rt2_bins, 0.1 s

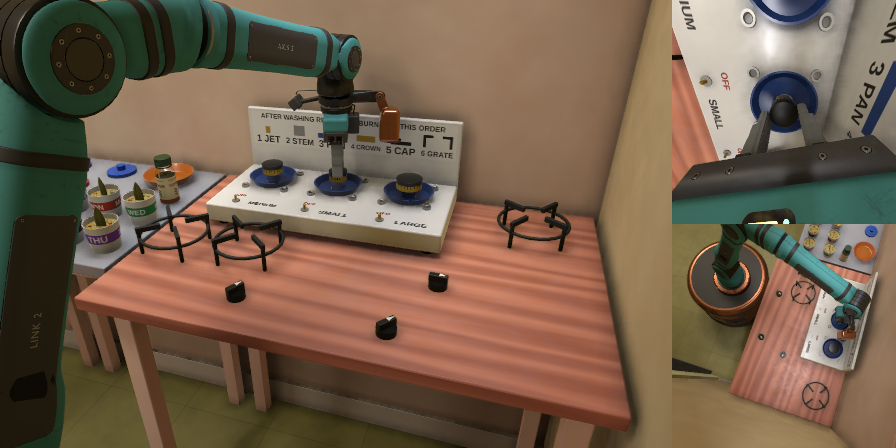R 832 84 98, 0 0 -100, 81 59 0, 38. Camera 45 -569 522, 67 56 -48, 63 -77 -2

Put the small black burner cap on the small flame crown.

0 128 128 127 128 128 128 140
